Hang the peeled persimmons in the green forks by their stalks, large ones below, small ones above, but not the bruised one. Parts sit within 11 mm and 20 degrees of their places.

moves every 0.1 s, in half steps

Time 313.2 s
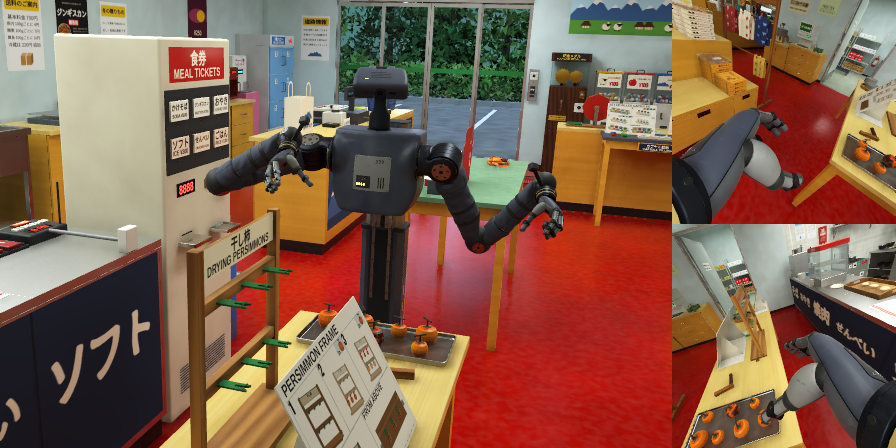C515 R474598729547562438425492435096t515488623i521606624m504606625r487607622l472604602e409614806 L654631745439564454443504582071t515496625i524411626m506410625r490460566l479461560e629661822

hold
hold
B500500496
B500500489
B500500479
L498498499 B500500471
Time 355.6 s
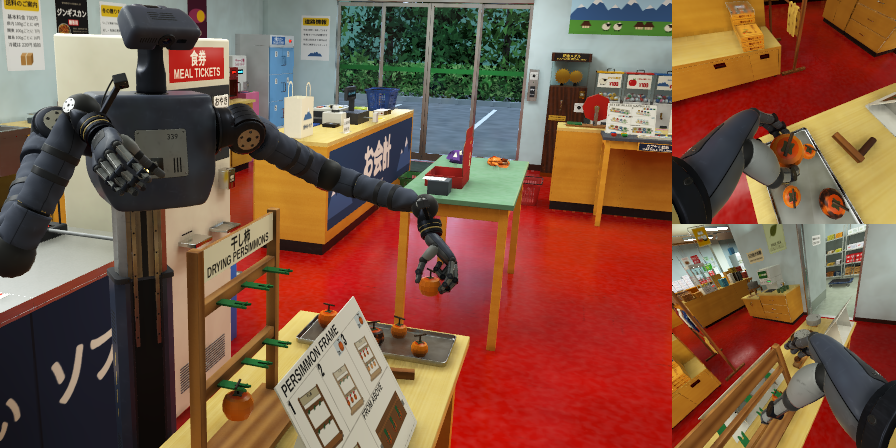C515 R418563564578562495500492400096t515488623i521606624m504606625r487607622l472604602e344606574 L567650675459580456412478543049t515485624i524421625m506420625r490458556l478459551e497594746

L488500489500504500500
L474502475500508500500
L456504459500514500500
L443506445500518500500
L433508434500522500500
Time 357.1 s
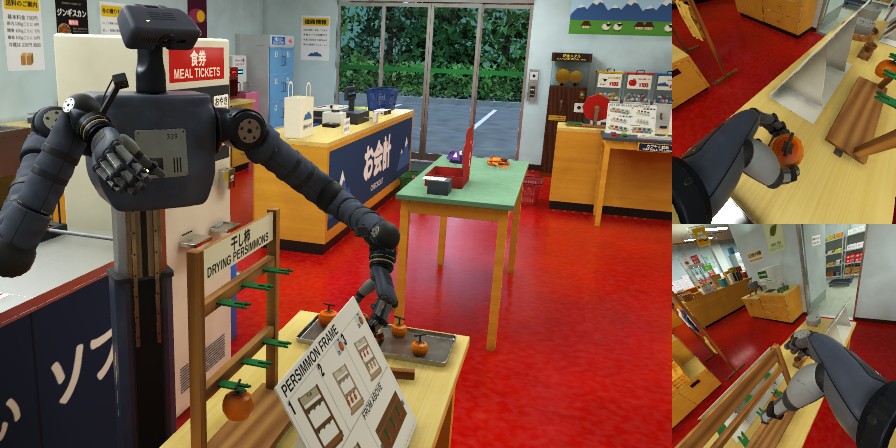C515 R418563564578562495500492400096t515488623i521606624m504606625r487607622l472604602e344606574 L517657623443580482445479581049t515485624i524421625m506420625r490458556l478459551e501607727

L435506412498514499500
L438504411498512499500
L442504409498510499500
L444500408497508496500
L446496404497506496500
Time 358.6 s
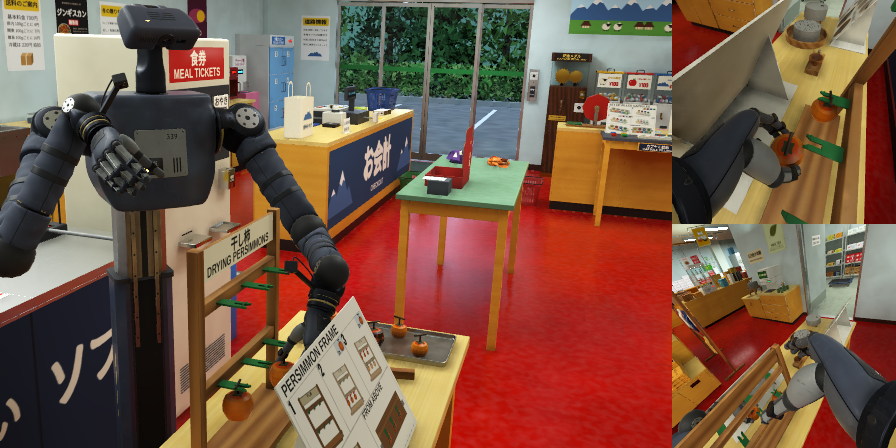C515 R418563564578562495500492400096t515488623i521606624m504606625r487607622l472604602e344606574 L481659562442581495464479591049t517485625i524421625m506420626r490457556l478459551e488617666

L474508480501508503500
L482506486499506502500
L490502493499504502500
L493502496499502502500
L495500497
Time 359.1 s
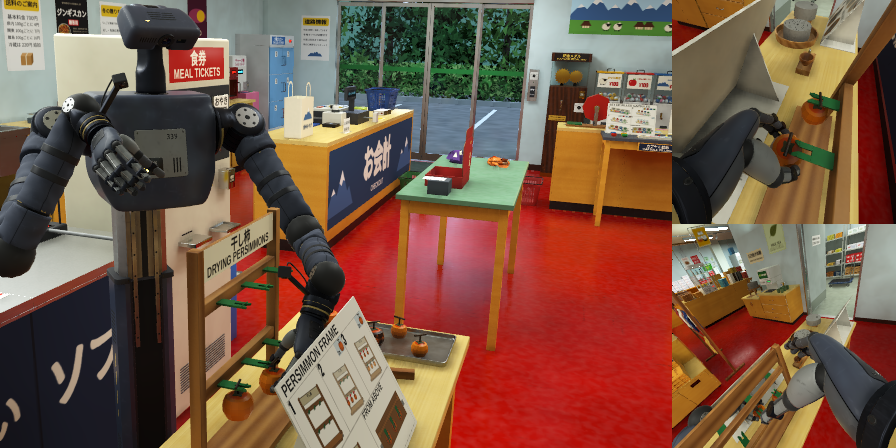C515 R418563564578562495500492400096t515488623i521606624m504606625r487607622l472604602e344606574 L476660558440580498469479593049t516485624i524421625m506420626r490457556l478459551e486616661

hold
hold
hold
L493500501502504501500
L486502502502506501500
L479502505
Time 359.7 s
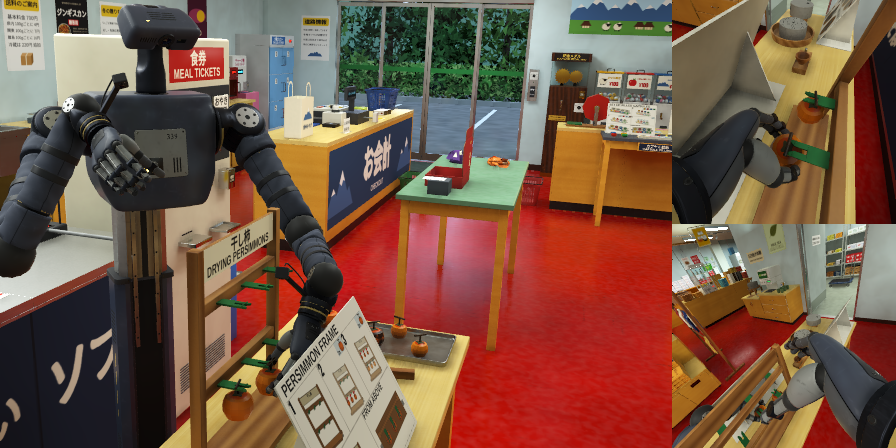C515 R418563564578562495500492400096t515488623i521606624m504606625r487607622l472604602e344606574 L474661558440580501472478593049t516485624i524421625m506420626r490457556l478459551e485616660

L477500509t500483497m501509498
L477500509
L481502506
L489508503
L495510502
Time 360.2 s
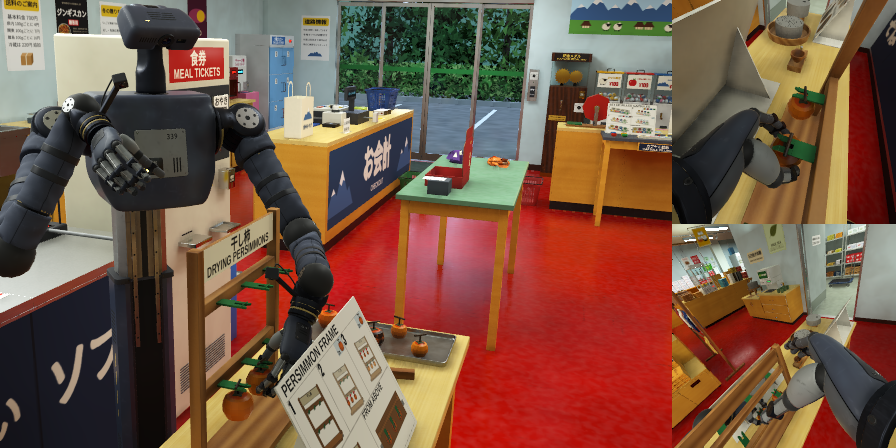C515 R418563564578562495500492400096t515488623i521606624m504606625r487607622l472604602e344606574 L470662560440580500472478593049t515485624i524421625m507420626r490457556l478459551e484618662

L497508501
hold
hold
hold
L500500500
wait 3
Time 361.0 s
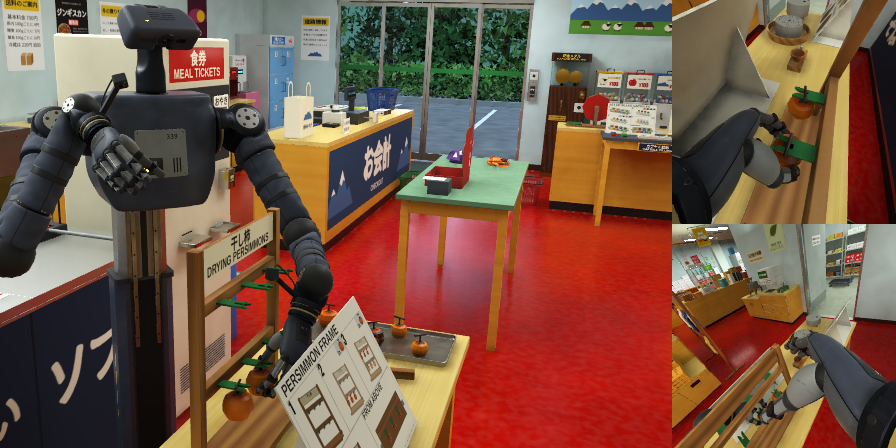C515 R418563564578562495500492400096t515488623i521606624m504606625r487607622l472604602e344606574 L470662560440580501472478593049t515485624i524422625m507421625r490457556l478459551e484618662

L500500500
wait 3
Li499507499m499508498
Lt500492499i500503500m500504499
Lt500501500i500499500m501500500
Lt500502500i500498500m501498500
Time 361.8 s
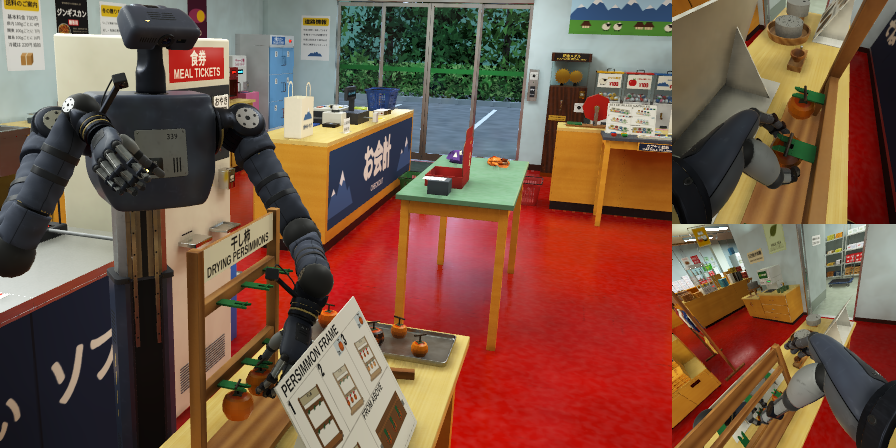C515 R418563564578562495500492400096t515488623i521606624m504606625r487607622l472604602e344606574 L470662560440580501472478593052t515487624i524420625m507420625r490457556l478459551e484618662

Lt500503500i500497500m500497500
Lt500503500i500496500m500496500
Lt500507500i500493500m500493500r500501502l500501501
Lt500506500m500495500r500503504l500501503
Lt500504500r500502506l501503504
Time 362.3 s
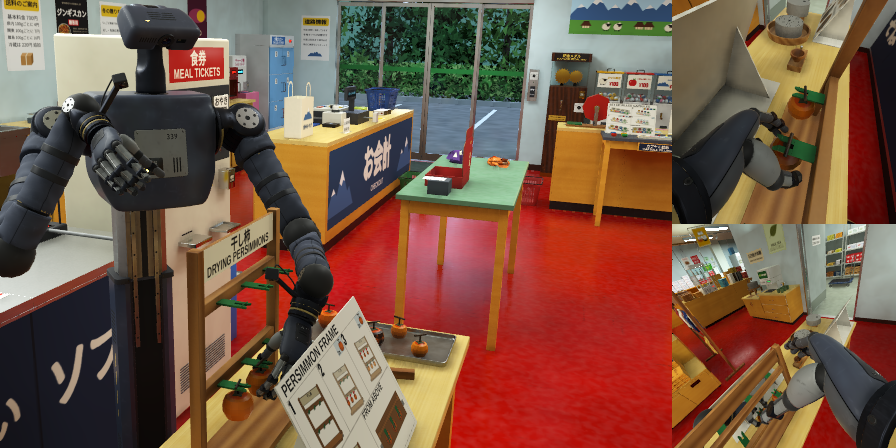C515 R418563564578562495500492400096t515488623i521606624m504606625r487607622l472604602e344606574 L470662560440580501472478593066t515493624i524413625m507412625r490459559l478460553e484618662

Lm499500500r500501504l501501506
Lr500500502l500500504
L505494503r500500502l500500502
L514486507502498501500r500500502l500500502
L525476513502496501500
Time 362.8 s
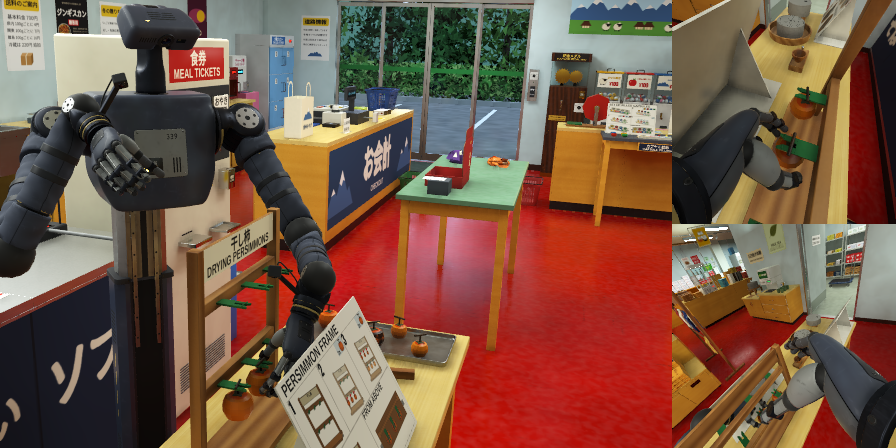C515 R418563564578562495500492400096t515488623i521606624m504606625r487607622l472604602e344606574 L471660561439580501471477593067t515494624i524413625m506413625r490460563l478461558e484618663

L532468521502494501500r500500502
L536462535502492501500r500500502l501500501
L535458550500488500500
L527468543e514510546
L513484523499496502500r500500501e485518515
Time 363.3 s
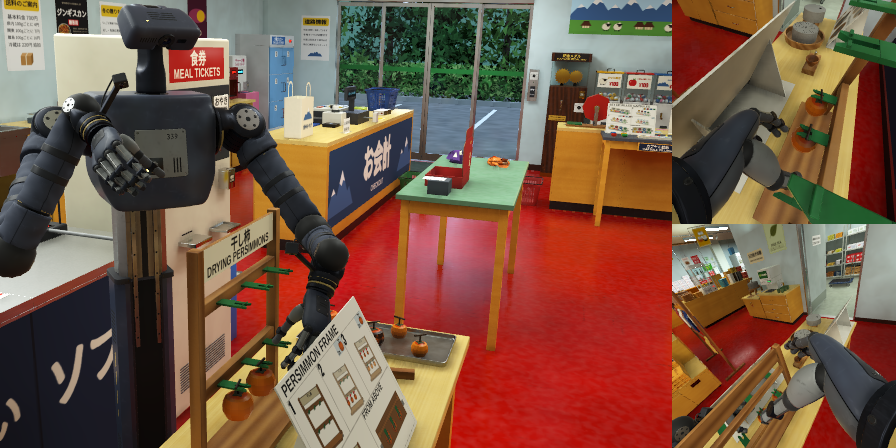C515 R418563564578562495500492400096t515488623i521606624m504606625r487607622l472604602e344606574 L480651570440580496464477590067t515494624i524412625m506413625r490460565l479461559e490618673

Le463524492
Le458522485
L500500504t500502500i499498500m500498500e462522491
L514490539498494499500e482524531
L529480578496486498500m500498500e501526577
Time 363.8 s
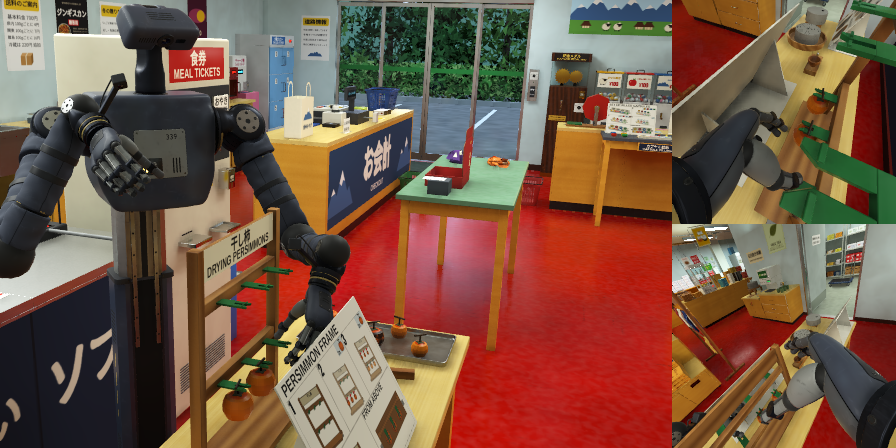C515 R417564563578562495500492400096t515488623i521606624m504606625r487607622l472604602e344606574 L480650573439579494462477590069t515495624i524411625m506411625r490460566l479461559e482625674

L535480602495480497500i500499500
L531488609494480499500
L527498609494480499500
L524504610492478498500
L522510609491476500500
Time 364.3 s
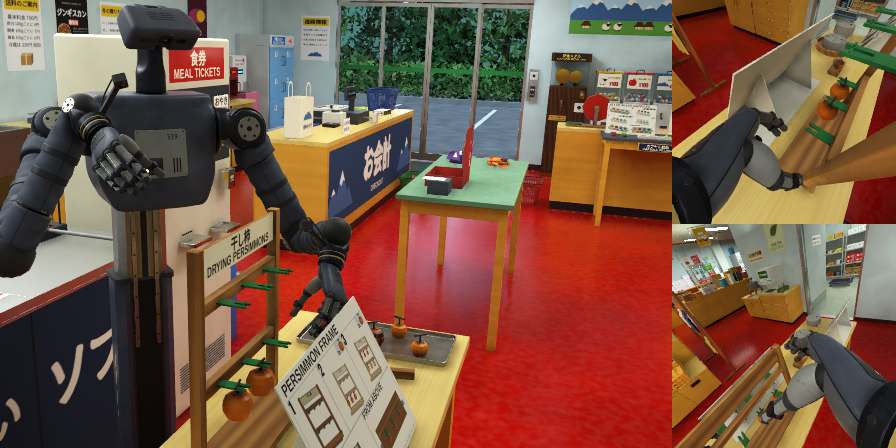C515 R418563564578562495500492400096t515488623i521606624m504606625r487607622l472604602e345606574 L490648603445580476443485581070t515496624i524410625m506411625r490460566l479461559e480630705

L521512610493476501500
L521516610493478501500e446492616
L520520609492478503500
L518526609492476503500
L517528606492474503500
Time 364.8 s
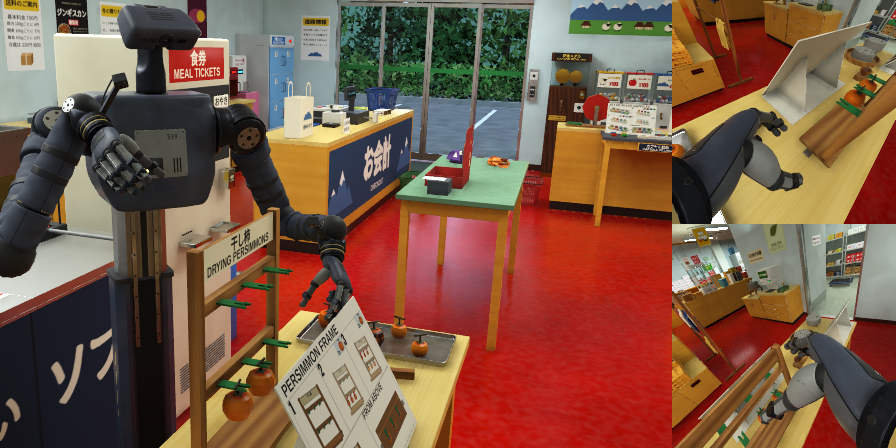C515 R418563564578562495500492400096t515488623i521606624m504606625r487607622l472604602e345606574 L495653632451576458427490567070t515496624i524410625m506411625r490460566l479461559e465627736

L517532606490474502500
L517534606490474502500
L516536608490474502500
L515538605490474502500e421462551
L515540605490474502500e427464541
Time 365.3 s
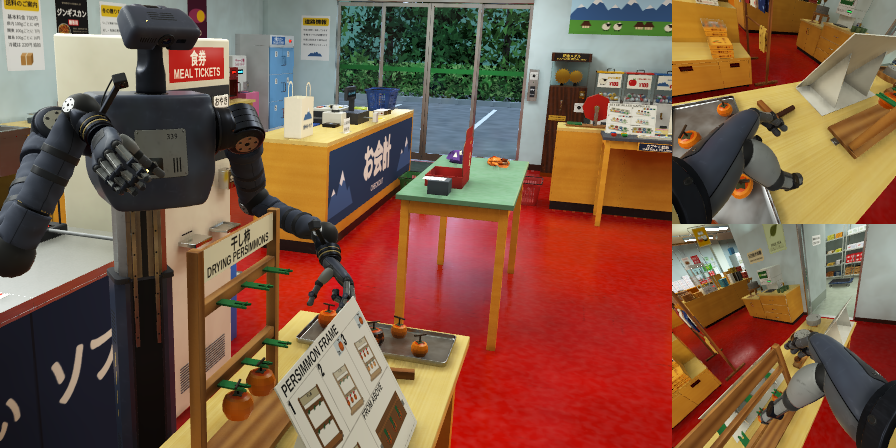C515 R418563564578562495500492400096t515488623i521606624m504606625r487607622l472604602e345606574 L500662659462571440413494548070t515496624i524410625m506411625r490460566l479461559e443617755

L513538606490474502500e431464532
L510530607490472502500e432466523
L506522609493472501500e428472512
L502514609496472500500
L498508607497472501500
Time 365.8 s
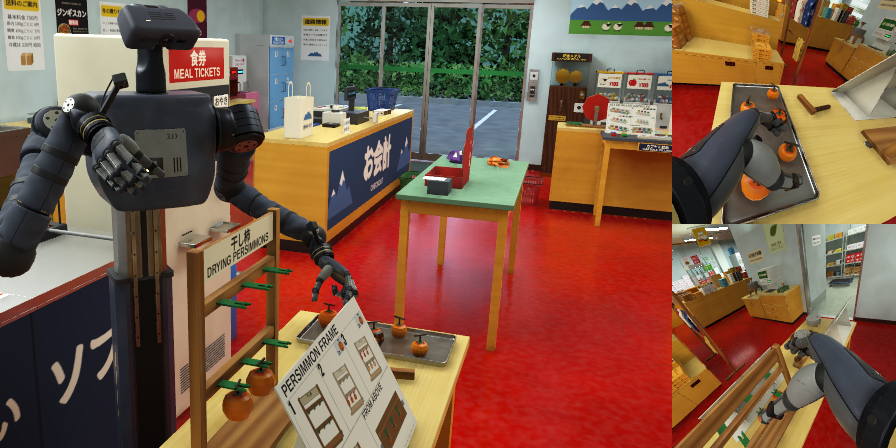C515 R418563564578562495500492400096t515488623i521606624m504606625r487607622l472604602e344606574 L503668688479566428403496525070t515496624i524410625m506411625r490460566l479461559e424609760

L497502597499474502500
L497496584502476501500e446486490
L496496559502484501500e460492490
L498498535502490501500e479496493
L500500518
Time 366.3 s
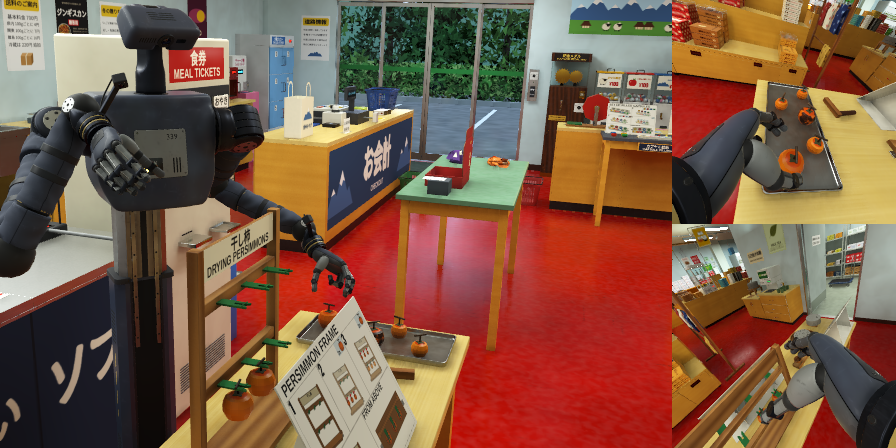C515 R418563564578562495500492400096t515488623i521606624m504606625r487607622l472604602e345606574 L502667704490567426401495509070t515496624i524410625m506411625r490460566l479461559e412605758

L499498511
L499500506500498500500
L501500503
hold
hold
L499512488503498504500
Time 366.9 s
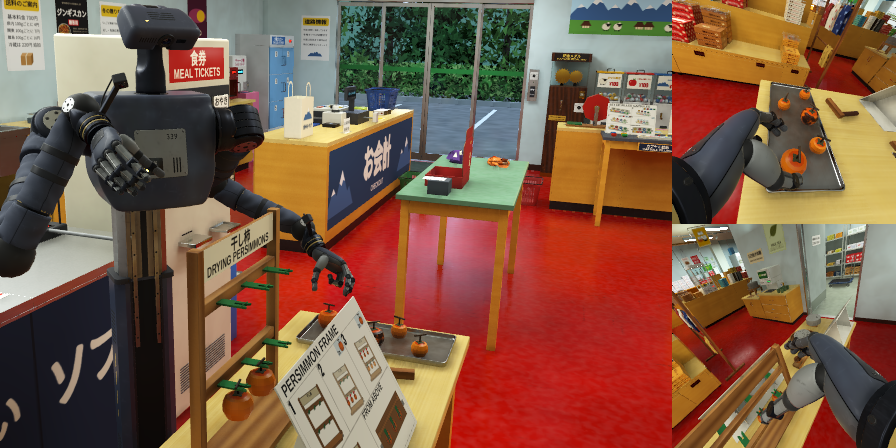C515 R418563564578562495500492400096t515488623i521606624m504606625r487607622l472604602e345606574 L502667706491567426400495508070t515496624i524410625m506411625r490460566l479461559e411605758

L499526477504498505500
L498540470504496505500
L499550468503496506500
L499552472504498505500
L499548481504498502500t500495500i500504500m500504500
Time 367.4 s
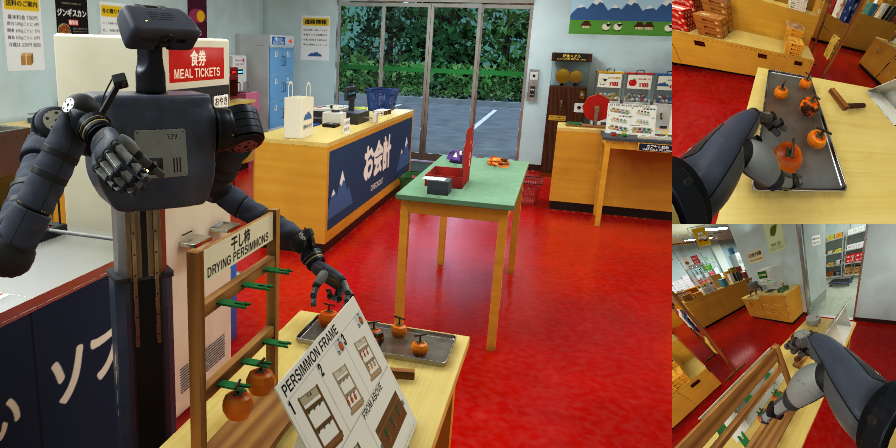C515 R418563564578562495500492400096t515488623i521606624m504606625r487607622l472604602e345606574 L502678698490569428401490505070t515496624i524410625m506411625r490460566l479461559e415609756

L498542490t500488500i500512500m500512500
L498534495t500488500i500512500m500512500
L499520497t500494500i500507500m500507500
Lt500497500i500499500m500500499r500500499
Lt498489499i500501500m500502499r500500497l500500498
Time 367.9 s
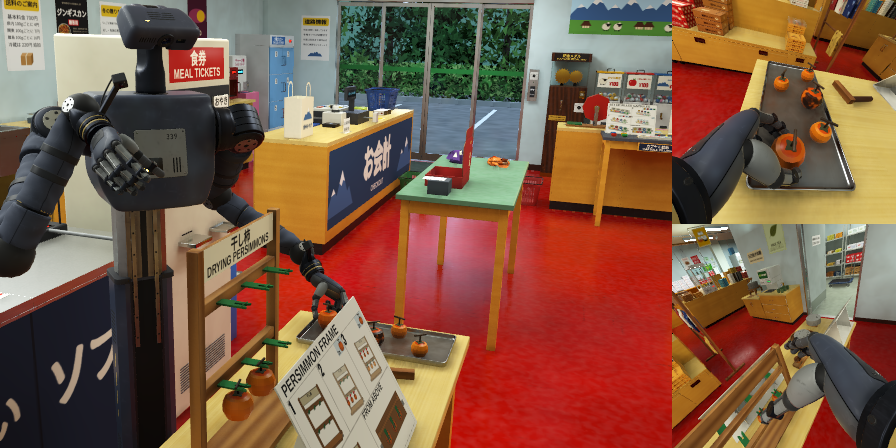C515 R417563564578562495500492400096t515488623i521606624m504606625r487607622l472604602e345606574 L502685697490569429401490504054t516488625i524420625m506419626r490460566l479461559e415613753

Lt499483498i499505499m500505498l500500497
Lm500506499r500500497
Lt500483498i499510499m500510499r500500497l501500497
L500498500r500500497
L500484500t500483497m500510498r500500497l501499498
